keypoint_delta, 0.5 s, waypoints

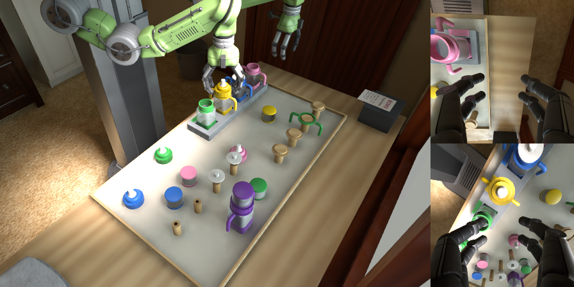R 22 580 808, 0 100 1, 100 0 -3, 57, tips 18 -36 147, 18 37 147, -18 37 146, -18 -37 146. L 266 608 1082, 0 100 1, 61 -1 79, 62, tips 18 39 146, 18 -39 146, -18 -39 146, -18 39 147. Base. Camera 760, 0 72 69, 100 0 0

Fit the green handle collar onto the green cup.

R496519316507501453491501544t500499500i500500500m500500500r500500500 L529528313502501502497500495t500500500i500500500m500500500r500500500 B500500500
